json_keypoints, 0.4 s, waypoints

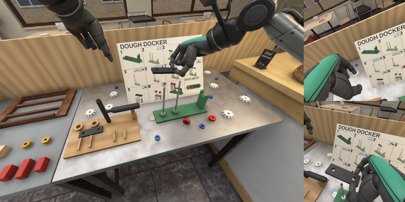R 559 -7 221, -20 48 -86, 93 37 0, 15, tips 17 26 107, 17 66 108, 6 46 62, -10 42 56, -22 42 51. L 547 203 282, 13 -23 -97, -87 -49 0, 17, tips 15 -25 124, 15 -70 126, 6 -43 74, -10 -40 66, -21 -39 59. Base. Head 8 28. Camera 211 13 411, 71 12 -69, 13 -99 -4
{"right": {"points": [582.4, -64.7, 323.8, 542.6, -13.9, 221.1, 575.2, -0.8, 221.0], "thumb": [17.5, 25.6, 107.0], "index": [17.3, 66.0, 108.1], "middle": [6.0, 45.6, 62.4], "ring": [-10.3, 41.9, 56.0], "little": [-22.0, 41.9, 50.5]}, "left": {"points": [531.8, 230.3, 398.0, 531.4, 194.0, 282.1, 563.5, 212.1, 282.2], "thumb": [14.9, -24.6, 124.5], "index": [15.5, -69.7, 126.0], "middle": [6.4, -43.3, 73.7], "ring": [-9.9, -40.0, 65.8], "little": [-21.4, -38.7, 59.3]}, "base": [0.0, 0.0, 0.000], "head": [0.140, 0.484]}

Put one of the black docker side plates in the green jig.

{"right": {"points": [594.7, -82.7, 305.2, 561.7, -28.7, 202.7, 580.3, -21.3, 202.6], "thumb": [17.4, 34.3, 103.3], "index": [19.0, 55.2, 103.5], "middle": [6.1, 45.6, 62.3], "ring": [-10.5, 42.1, 55.9], "little": [-21.4, 41.5, 50.8]}, "left": {"points": [532.2, 230.4, 397.5, 531.8, 194.2, 281.7, 563.8, 212.3, 281.7], "thumb": [14.9, -23.9, 124.4], "index": [15.4, -69.5, 126.0], "middle": [6.4, -43.4, 73.9], "ring": [-9.9, -40.0, 65.2], "little": [-21.2, -38.6, 59.2]}}
